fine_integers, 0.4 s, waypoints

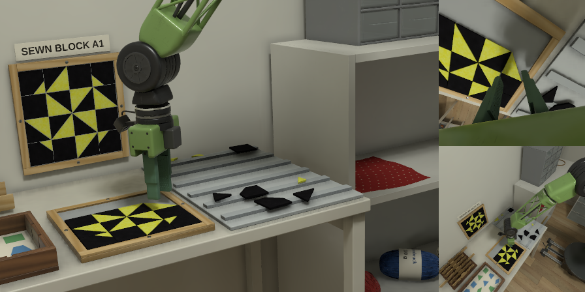R 919 137 38, -1 1 -100, 14 -99 -1, 37. Base. Camera 241 1071 442, 49 -83 -27, -87 -49 -5
91891,13748,3796,-31257,-2186,81,3693,0,0,0

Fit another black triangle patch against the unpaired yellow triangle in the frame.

89187,10810,3912,-30855,3802,819,3993,12,3,0
